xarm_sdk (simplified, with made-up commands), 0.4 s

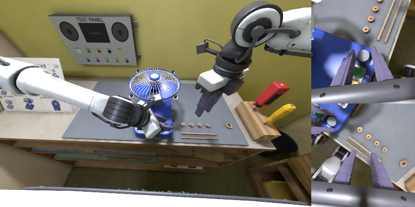R 386 -163 177, 0 0 -100, 50 -87 0, 33. L 382 -37 72, 31 -54 -78, -87 -50 0, 36. Camera 148 3 486, 65 3 -76, 4 -100 0
right.set_servo_cartesian([386.4, -163.1, 177.2, 179.8, -0.1, 30.0])
right.set_gripper_position(222)
left.set_servo_cartesian([382.4, -36.8, 72.5, -179.9, -38.3, -60.3])
left.set_gripper_position(239)

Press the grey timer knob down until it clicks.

right.set_servo_cartesian([386.4, -163.2, 177.1, 179.8, -0.2, 30.0])
left.set_servo_cartesian([384.1, -35.7, 93.9, -179.9, -32.9, -52.3])
left.set_gripper_position(235)
